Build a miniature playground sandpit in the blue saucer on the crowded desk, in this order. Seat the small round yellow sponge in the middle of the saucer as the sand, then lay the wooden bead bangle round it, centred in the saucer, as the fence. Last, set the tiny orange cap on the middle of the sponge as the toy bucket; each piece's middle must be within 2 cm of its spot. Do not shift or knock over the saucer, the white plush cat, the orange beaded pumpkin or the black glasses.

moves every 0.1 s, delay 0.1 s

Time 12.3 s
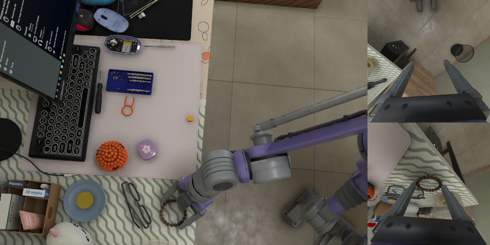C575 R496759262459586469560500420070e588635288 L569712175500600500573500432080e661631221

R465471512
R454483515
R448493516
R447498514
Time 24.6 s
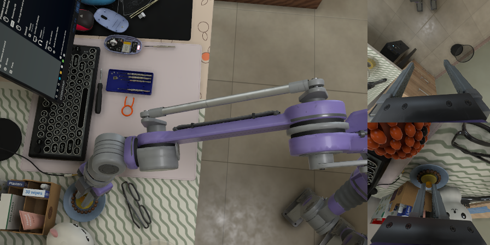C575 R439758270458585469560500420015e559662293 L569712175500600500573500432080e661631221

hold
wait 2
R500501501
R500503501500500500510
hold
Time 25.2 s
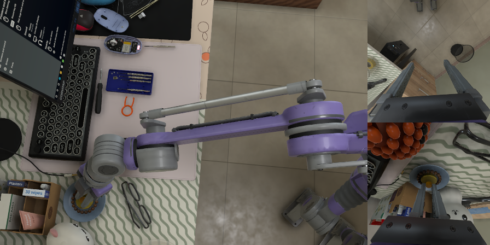C575 R439758270458585469560500420015e558664293 L569712175500600500573500432080e661631221

hold
R500500500
hold
hold
R501493501
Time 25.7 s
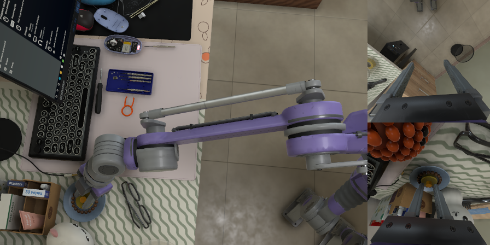C575 R439759270458585469560500420025e558664293 L569712175500600500573500432080e661631221

R503484502
R508472506
R514464511500500500512
R523462517
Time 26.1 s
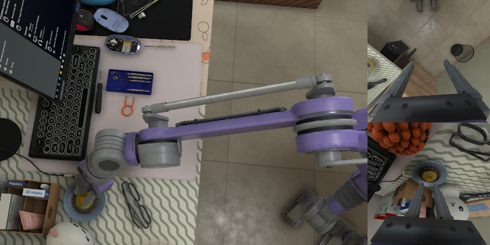C575 R441750272458585469560500420025e561659293 L569712175500600500573500432080e661631221

R530466522500500500528
R531473524
R529481521500499500515
R521488515
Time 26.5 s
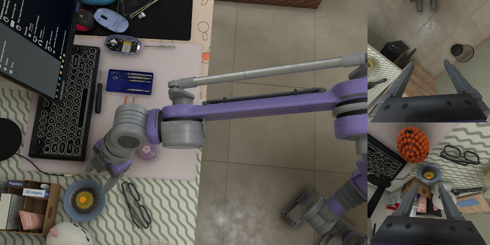C575 R453737281458585469560500420058e573645296 L569712175500600500573500432080e661631221

R513493510
R506497506
R503499502
R501500500
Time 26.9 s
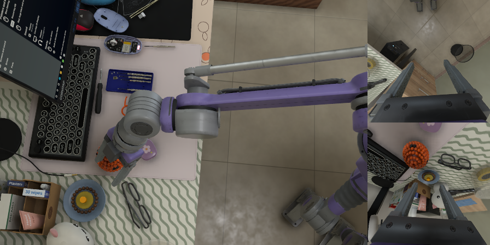C575 R458734285458585468561500421059e578640297 L569712175500600500573500432080e661631221

hold
R500500500
hold
hold
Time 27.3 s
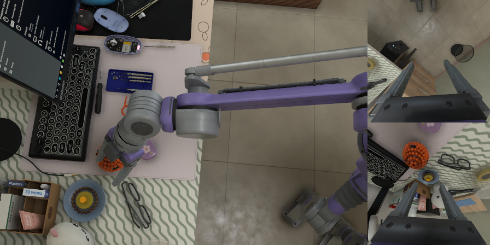C575 R458734285458585468561500421059e578640297 L569712175500600500573500432080e661631221

hold
hold
hold
hold
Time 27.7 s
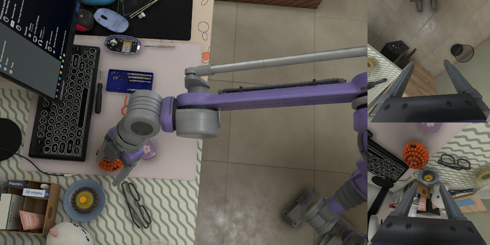C575 R458734285458585468561500421059e578640297 L569712175500600500573500432080e661631221

done
